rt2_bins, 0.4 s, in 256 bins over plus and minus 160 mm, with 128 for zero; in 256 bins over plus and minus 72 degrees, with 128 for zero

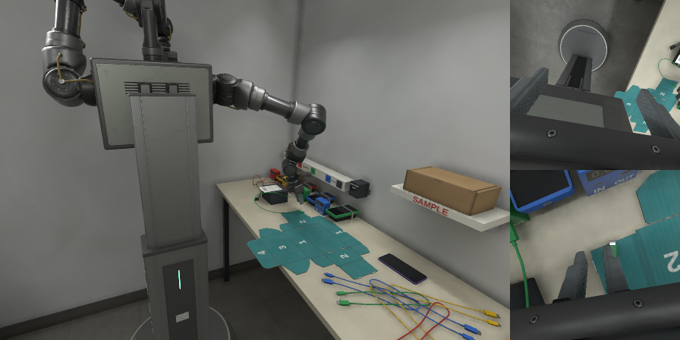R 68 -673 62, -6 -37 -93, -99 15 0, 21. L 262 -59 639, 0 0 -100, 0 -100 0, 110. Base. Camera -950 96 653, 85 -42 -32, -43 -90 3

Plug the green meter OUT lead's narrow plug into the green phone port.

0 116 132 132 134 127 115 207 128 128 128 128 128 128 0 128 128 128
